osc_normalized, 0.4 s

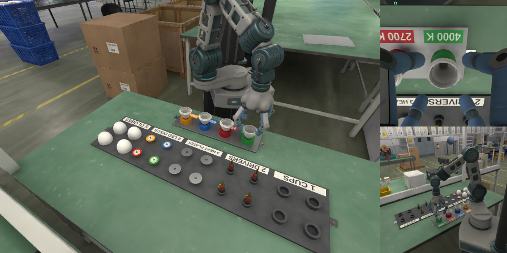R 385 -2 94, 0 0 -100, 97 23 0, 78, tips 0 -48 157, 48 0 157, 0 48 157, -48 0 157. Base. Camera 926 -264 575, -75 3 -66, 7 100 -3

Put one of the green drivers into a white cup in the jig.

[0.023, -0.020, 0.054, 0.000, 0.000, 0.000, 0.22, 0.000, 0.065, 0.000, -0.069, 0.000, 0.001, 0.000, -0.071, 0.000, 0.073, 0.000, 0.001, 0.000, 0.000, 0.000]
